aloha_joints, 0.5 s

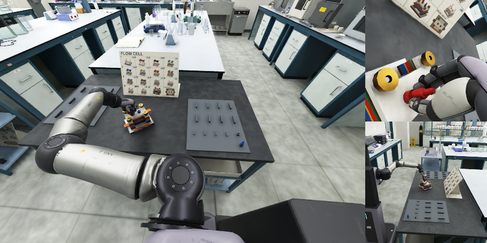R joints 95 2 -79 78 49 -59 57, 376 -560 103, -5 2 -100, -57 -82 1, 7, tips 12 28 104, 20 48 105, 6 46 106, -8 35 48. Torso joints 709. Base. Head -86 49. Camera 56 -80 599, 5 -66 -75, -100 -7 0
[1.665, 0.037, -1.386, 1.363, 0.856, -1.024, 0.989, 0.08, 0.012, 0.028, 0.104, 0.020, 0.048, 0.105, 0.006, 0.046, 0.106, -0.008, 0.035, 0.048, 0.709, 0.000, 0.000, 0.000, -1.499, 0.852]

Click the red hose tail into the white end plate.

[1.692, 0.036, -1.401, 1.360, 0.840, -1.046, 0.978, 0.00, 0.013, 0.035, 0.102, 0.019, 0.043, 0.103, 0.005, 0.042, 0.103, -0.008, 0.035, 0.048, 0.709, 0.000, 0.000, 0.000, -1.498, 0.851]
